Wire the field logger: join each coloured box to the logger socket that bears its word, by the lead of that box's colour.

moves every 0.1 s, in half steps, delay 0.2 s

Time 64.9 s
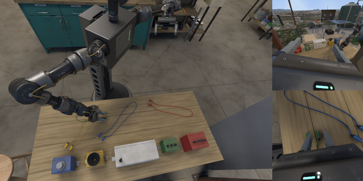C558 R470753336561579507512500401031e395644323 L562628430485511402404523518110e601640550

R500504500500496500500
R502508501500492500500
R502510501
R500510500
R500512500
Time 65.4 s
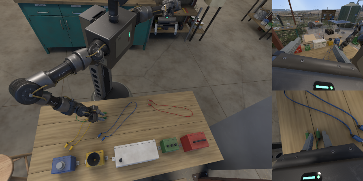C558 R470754336561579509515499401031e396645323 L562628430485511402404523518110e601640550

R500512500
R500510500
R500506500
R500504500
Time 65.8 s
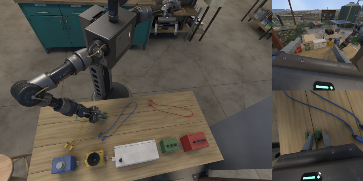C558 R470756336561579509515500401031e398647321 L562628430485511402404523518110e601640550

R500504500
R500506500
R500506500
R500506500
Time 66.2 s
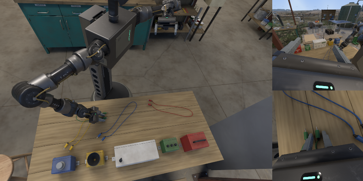C558 R470757336561579509515500401031e398647321 L562628430485511402404523518110e601640550

R500500500
hold
hold
hold
hold
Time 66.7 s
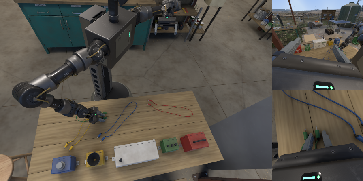C558 R470757336561579509515500401031e398647321 L562628430485511402404523518110e601640550

hold
R502500501
R502500501500500503469
hold
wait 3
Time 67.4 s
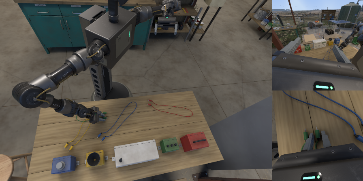C558 R471758336560580509515500401014e399647321 L562628430485511402404523518110e601640550

hold
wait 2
R511484498500502500500
R524470498500508500500
R548458495500518500500
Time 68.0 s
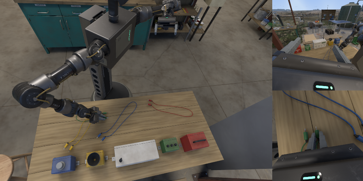C558 R471757336560580509515500401012e398647321 L562628430485511402404523518110e601640550

R571456495500528500500
R596458493500538500500
R614464494498544499500
R622472495500546500500
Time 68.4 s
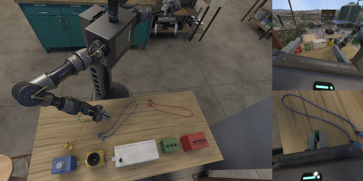C558 R482749335560580500500500400012e400648319 L562628430485511402404523517110e601640550

R621478497500544500500
R605484495500538500500
R586490494498532499500
R576494494500530500500e658530464
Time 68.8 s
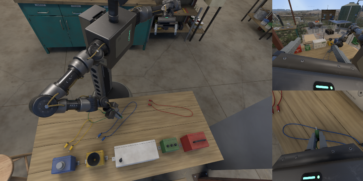C558 R507743334558580481469500405012e421663309 L562628430485511402404523517110e601640550

R574496494499530502500e696510469
R577496489499530502500e715482486
R577500489499530502500e713458509
R587500486498536503500e727436534
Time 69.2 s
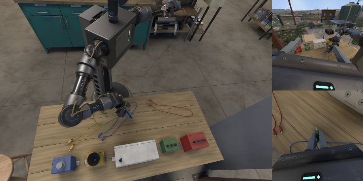C558 R524742334553579470450501413012e457666303 L561628430485511402404523517110e601640550

R602500485499542504500e727414566
R615504482498546503500e704416590
R621506477498548503500e657448590
R622508475499550502500e616486582
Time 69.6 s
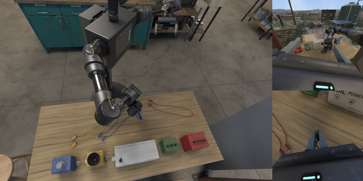C558 R544742331544579458430500429012e501651314 L562628430485511402404523517110e601640550

R616514470502548501500e591512572
R606520466500544500500
R594522462501538498500
R573524461501532498500
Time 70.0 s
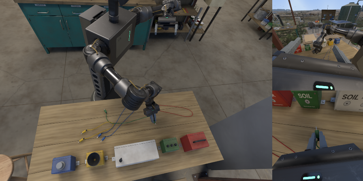C558 R569743326526579445410499456012e522651331 L562628430485511402404523517110e601640550

R549522459500526500500
R529520464500518500500
R515516469500512500500
R504512481
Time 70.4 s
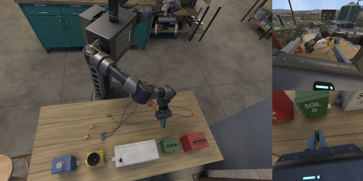C558 R584747318514579440403499477012e530658340 L562628430485511402404523517110e601640550

hold
R500502497
hold
hold
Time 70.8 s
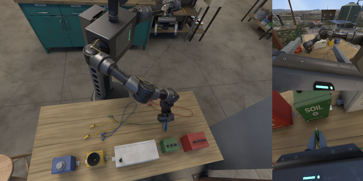C558 R585749315512579439402499480012e531659341 L562628430485511402404523518110e601640550

hold
R498498489507500500500
R498496476512502501500
R497494463513502502500
R501496461512502501500
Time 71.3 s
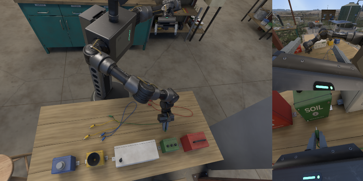C558 R585749314511580442402500480012e529659339 L562628430485511402404523518110e601640550

R503498462
R504500471
R503500480
R502500487
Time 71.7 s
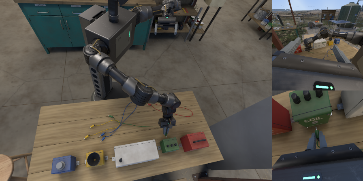C558 R585748306510584447402500481012e527659336 L562628430485511402404523518110e601640550

R503500490
R502500487
hold
R502500487
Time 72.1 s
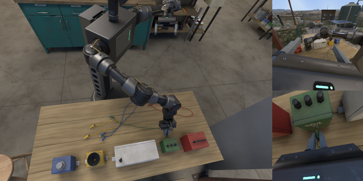C558 R586748304510585448402500481013e527659336 L562628430485511402404523517110e601640550

hold
hold
R501500496
R498500503492500497500
R498500506490500497500
